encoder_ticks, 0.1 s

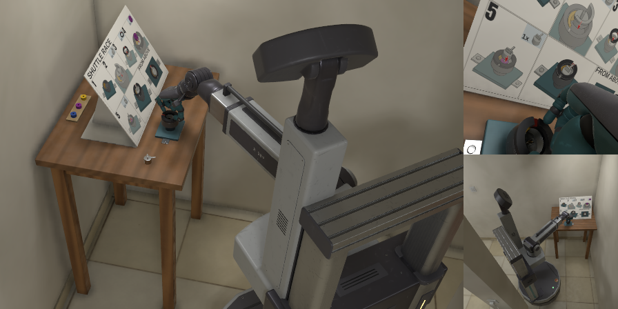R joints -11 93 60 8 -57 -13, 675 157 61, 0 0 -100, 93 37 0, 20, tips 17 20 106, 17 74 105, 7 37 86, -9 31 78, -18 32 70. Torso joints 532. Base. Camera -732 762 1377, 61 -37 -70, -47 -88 6
1925,3107,60,2141,1399,1896,20,17,20,106,17,74,105,7,37,86,-9,31,78,-18,32,70,532,0,0,2048

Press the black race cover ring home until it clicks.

1926,3106,59,2139,1395,1897,29,16,17,107,15,87,108,7,37,87,-9,31,77,-18,33,71,532,0,0,2048
